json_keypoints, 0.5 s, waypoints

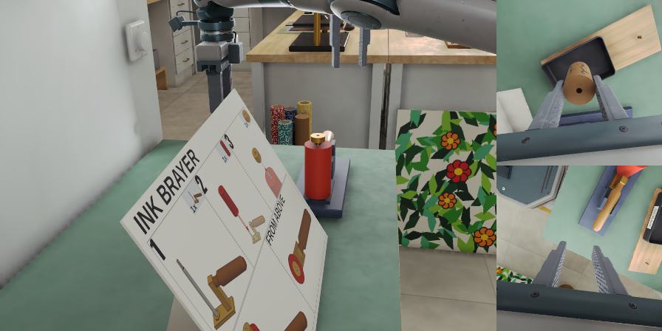R 511 -150 237, -1 0 -100, 97 25 0, 46. L 759 -15 143, 0 0 -100, -7 -100 0, 49. Base. Camera 524 951 481, 17 -90 -40, -98 -17 -4
{"right": {"points": [511.8, -150.1, 357.2, 479.3, -157.8, 237.3, 543.0, -141.3, 237.0]}, "left": {"points": [758.7, -15.0, 263.4, 756.2, -49.3, 143.3, 760.9, 19.9, 143.5]}, "base": [0.0, 0.0, 0.000]}

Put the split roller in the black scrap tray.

{"left": {"points": [758.3, -15.2, 218.0, 756.2, -44.7, 98.0, 760.2, 14.5, 98.0]}, "base": [0.1, 0.1, 0.000]}
